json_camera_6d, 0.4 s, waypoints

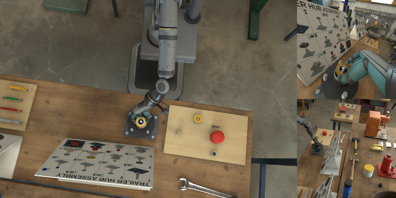R -34 96 1055, 3 71 71, -100 7 -3, 25, tips 12 12 104, 12 63 105, 5 38 53. Base. Camera 1172, 1 -23 -97
{"arm": {"position": [-0.034, 0.096, 1.055], "rotation": [0.066, 0.705, -0.706, -0.997, 0.066, -0.028], "gripper": 0.025, "thumb": [0.012, 0.012, 0.104], "index": [0.012, 0.063, 0.105], "middle": [0.005, 0.038, 0.053]}, "base": [0.000, 0.000, 0.000]}

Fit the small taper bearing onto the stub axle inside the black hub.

{"arm": {"position": [-0.034, 0.097, 1.063], "rotation": [0.066, 0.706, -0.705, -0.997, 0.067, -0.027], "gripper": 0.011, "thumb": [0.012, 0.016, 0.104], "index": [0.013, 0.059, 0.105], "middle": [0.005, 0.038, 0.053]}, "base": [0.000, 0.000, 0.000]}
